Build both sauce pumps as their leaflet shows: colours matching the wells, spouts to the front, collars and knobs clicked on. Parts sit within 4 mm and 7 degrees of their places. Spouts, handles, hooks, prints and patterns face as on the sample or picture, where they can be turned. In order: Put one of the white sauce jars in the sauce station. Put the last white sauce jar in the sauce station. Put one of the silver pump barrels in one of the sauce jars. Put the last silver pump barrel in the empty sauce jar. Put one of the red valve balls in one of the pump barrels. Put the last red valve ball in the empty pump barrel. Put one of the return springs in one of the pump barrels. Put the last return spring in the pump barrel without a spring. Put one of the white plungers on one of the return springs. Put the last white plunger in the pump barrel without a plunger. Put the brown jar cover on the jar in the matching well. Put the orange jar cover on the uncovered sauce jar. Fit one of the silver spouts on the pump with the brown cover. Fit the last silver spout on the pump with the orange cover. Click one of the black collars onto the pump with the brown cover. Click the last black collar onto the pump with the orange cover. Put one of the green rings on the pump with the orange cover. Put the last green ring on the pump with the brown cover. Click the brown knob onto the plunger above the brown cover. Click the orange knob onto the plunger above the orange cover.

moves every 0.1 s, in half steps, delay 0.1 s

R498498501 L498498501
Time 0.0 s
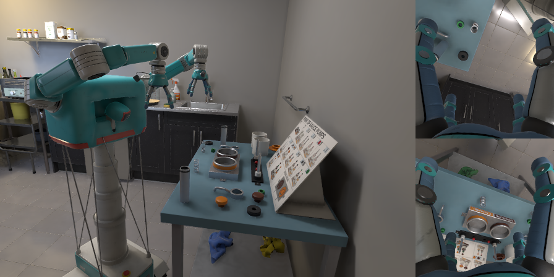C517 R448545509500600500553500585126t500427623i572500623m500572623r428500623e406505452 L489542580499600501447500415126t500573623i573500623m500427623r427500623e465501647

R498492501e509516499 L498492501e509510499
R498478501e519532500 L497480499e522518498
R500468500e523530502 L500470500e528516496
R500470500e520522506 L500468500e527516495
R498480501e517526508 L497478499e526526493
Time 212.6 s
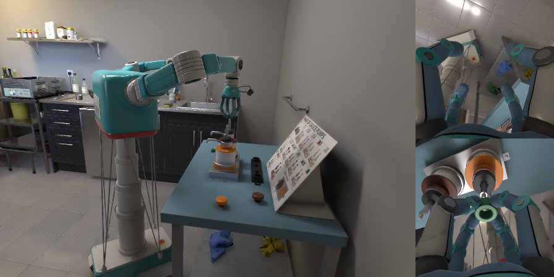C517 R525555516501600500404501472022t500484623i518500623m500519623r483500622e485505455 L433558704499600500550500587070t500542623i541500623m500459623r458500623e363516706

hold
hold
hold
R499520498
R499540498
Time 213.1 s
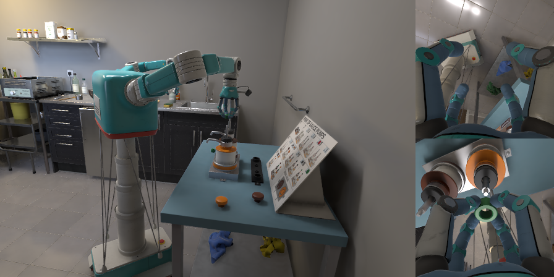C517 R524559517500600500404501472022t500484623i518500623m500519623r483500622e485506455 L433558704499600500550500587070t500542623i541500623m500459623r458500623e363516706

R499538498
R499528498
R497524499
R497522499
R499526498
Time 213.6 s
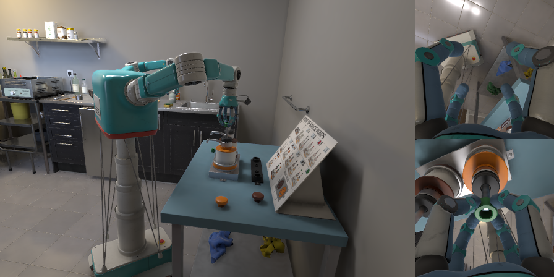C517 R524567516501600500404501472022t500484623i518500623m500519623r483500622e485507455 L433558704499600500549500587070t500542623i541500623m500459623r458500623e363516706

R500530500
R500538500
R499546498
R499538498
R497524499
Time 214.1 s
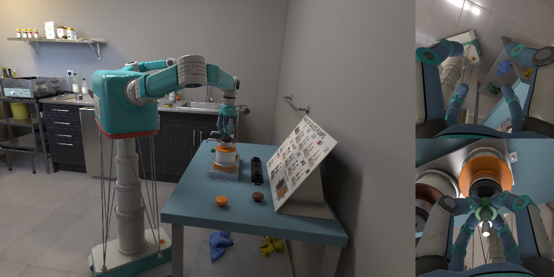C517 R525577517500600500404501472022t500484623i518500623m500519623r483500622e487509455 L433558704499600500550500587070t500542623i541500623m500459623r458500623e363516706

R497510499
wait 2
R499502498
Rt500509496i488500494m501486494r511500495
Rt500503499i496500499m500495499r504500499
R499500498t500499500i501500500m500501500r499500500
Rt500498500i502500500m500502500r498500500
Rt500497500i503500500m500503500r497500500
Rt500496500i504500500m500504500r496500500
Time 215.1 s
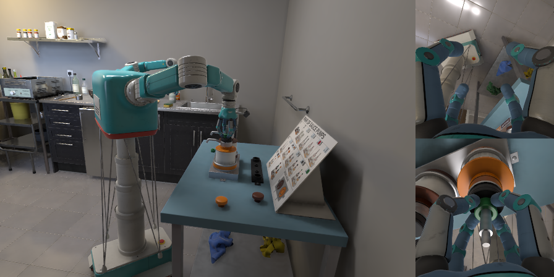C517 R525579516501600500404501472027t500482623i520500623m500522623r480500623e487510455 L433558704499600500550500587070t500542623i541500623m500459623r458500623e363516706

Rt500489500i510500500m500510500r490500500
Ri508500500m500508500r492500500
hold
Rm500501499
R500492500
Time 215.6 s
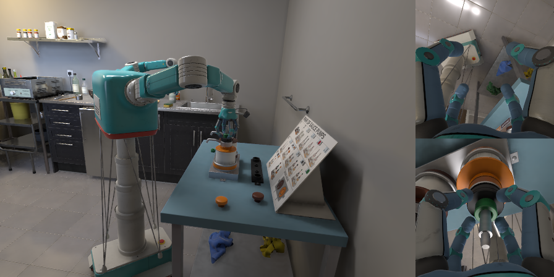C517 R525579516501600500404501472046t500471623i529500623m500530623r472500623e487510455 L433558704499600500550500587070t500542623i541500623m500459623r458500623e363516706

R500470500m500499500
R498444501
R497416502
R497400507500498500500
R496402524500496500500
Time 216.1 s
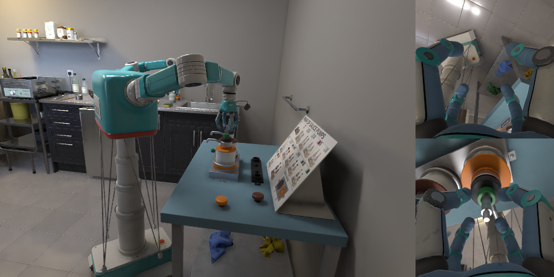C517 R524565517501600501404501472045t500471623i529500623m500529623r471500623e486507455 L433558704499600500550500587070t500542623i541500623m500459623r458500623e363516706

R490420544498494501500
R488450567498494501500e536482546
R485480585500494500500
R483510596500494500500
R481534597500492500500
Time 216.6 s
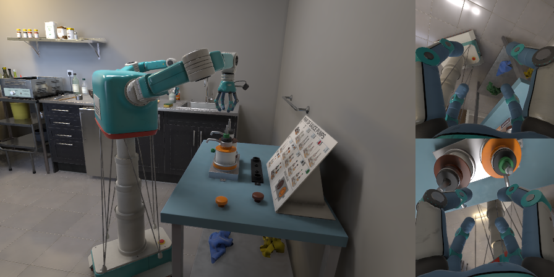C517 R522551534501600500406501467045t500471623i529500623m500529623r471500623e496503468 L433558704499600500550500587070t500542623i541500623m500459623r458500623e363516706

R483550593500492500500
R484558591502492499500
R484564586503492501500
R485568581500492500500e535522577
R486574575500494500500e530526578
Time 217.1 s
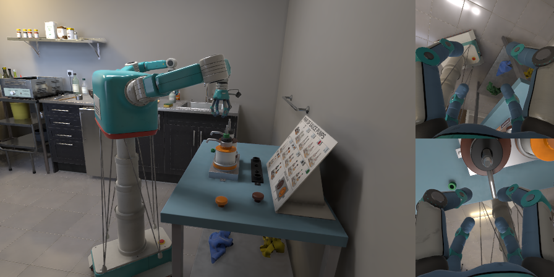C517 R517567559500600500408500460045t500471623i529500623m500529623r471500623e508508490 L433558704499600500550500587070t500542623i541500623m500459623r458500623e363516706

R485576573502494499500
R487580570502492499500
R489584564502492499500
R488588560500492500500
R489590554500494500500
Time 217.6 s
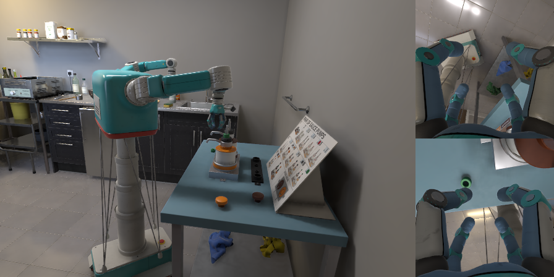C517 R514589579500600500411500454045t500471623i529500623m500529623r471500623e513521510 L433558704499600500550500587070t500542623i541500623m500459623r458500623e363516706

R491594546502494499500
R492592536502494499500
R495576522502494499500
R496554509e497528518
R498526501
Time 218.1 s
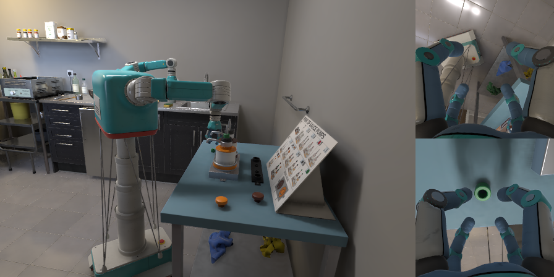C517 R512614589500600500414500449045t500471623i529500623m500529623r471500623e513534521 L433558704499600500549500587070t500542623i541500623m500459623r458500623e363516706

hold
hold
hold
hold
R496516500
R496532500
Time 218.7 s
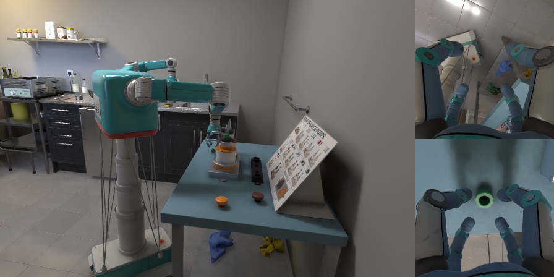C517 R512616589501600501414501449045t500471623i529500623m500529623r471500623e513535522 L433558704499600500549500587070t500542623i541500623m500459623r458500623e363516706

R496534500
R498526501
R499516498
R499504498
hold
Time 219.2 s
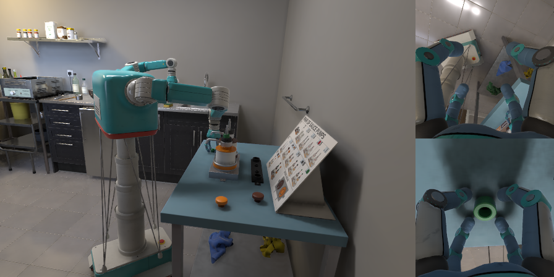C517 R512624589500600500414500449045t500471623i529500623m500529623r471500623e513539523 L433558704499600500550500587070t500542623i541500623m500459623r458500623e363516706

hold
Rt500506500i495500500m500495500r504500500
hold
Rt500506500m500495500r504500500
Rt500506500i495500500m500495500r504500500
Rt500506500i495500500m500495500r504500500
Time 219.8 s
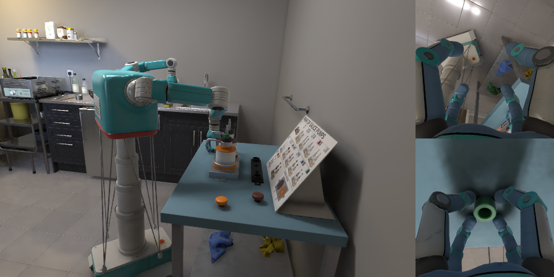C517 R512623589500600500414501449033t500478623i524500623m500524623r476500623e513539523 L433558704499600500550500587070t500542623i541500623m500459623r458500623e363516706

Rt500506500i495500500m500495500r504500500
Rt500506500i495500500m500494500r504500500
Rt500501499i495500500m500499499r504500500
Rt500500499i499500500m500499499r504500500
Rr505500500
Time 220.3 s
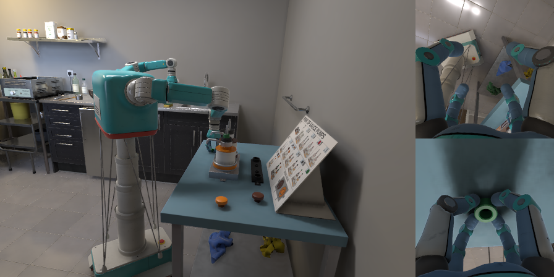C517 R512623589500600500414501449026t500482623i519500624m500521624r481500623e513539523 L433558704499600500550500587070t500542623i541500623m500459623r458500623e363516706

Rt500504499i496500498m500495498r502500499
Rt500508497i489500495m500489496r507500496
Rt500510496i486500494m500486495r510500495
Rr511500495
R499484498m500487495
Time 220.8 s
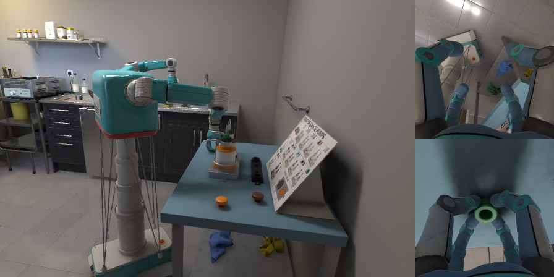C517 R512623589500600500414500449023t500484623i518500623m500520623r482500622e513539523 L433558704499600500550500587070t500542623i541500623m500459623r458500623e363516706

R499460498m500487494
R501434497
R502412489
R505398482
R510396475
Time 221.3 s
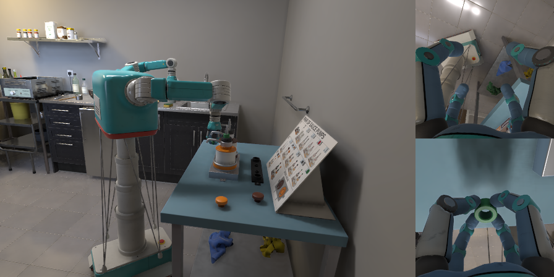C517 R513605587501600501414501449023t500484623i518500623m500520623r482500622e514528518 L433558704499600500550500587070t500542623i541500623m500459623r458500623e363516706

R513400468
R516404462
R517406456
R518408450e488448448
R522410446
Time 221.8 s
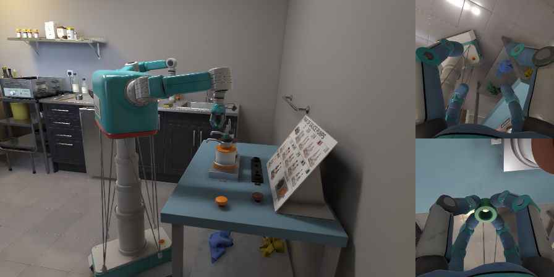C517 R517579576501600501414501449023t500484623i518500623m500520623r482500622e512514504 L433558704499600500549500587070t500542623i541500623m500459623r458500623e363516706

R525416442
R526420436
R528424432
R527432431
R527446431
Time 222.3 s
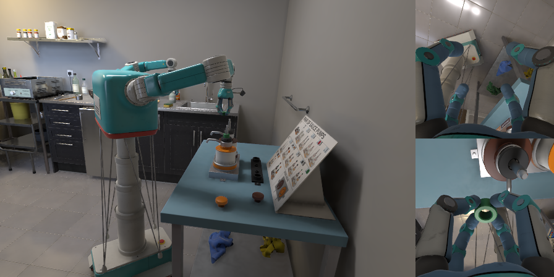C517 R525559559501600501414501449023t500484623i518500623m500520623r482500622e507506488 L433558704499600500550500587070t500542623i541500623m500459623r458500623e363516706

R525466442
R518492460
R508504479
R502504492
hold
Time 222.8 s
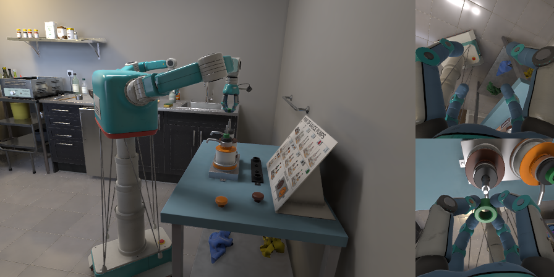C517 R529556549500600500414501449023t500484623i518500623m500520623r482500622e504505481 L433558704499600500550500587070t500542623i541500623m500459623r458500623e363516706

hold
hold
R502520499
R502540499
R501540497
R499528498500500500500
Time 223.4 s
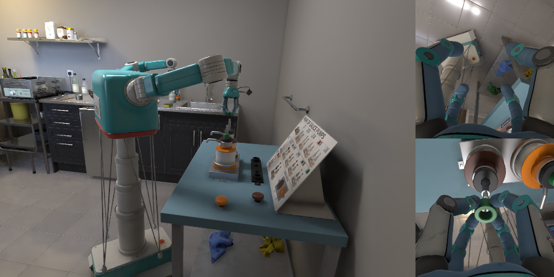C517 R530561549500600500414500449023t500484623i518500623m500520623r482500622e505508481 L433558704499600500550500587070t500542623i541500623m500459623r458500623e363516706

R497524499
R497522499
R499524498
R499528498e501504502
R499540498
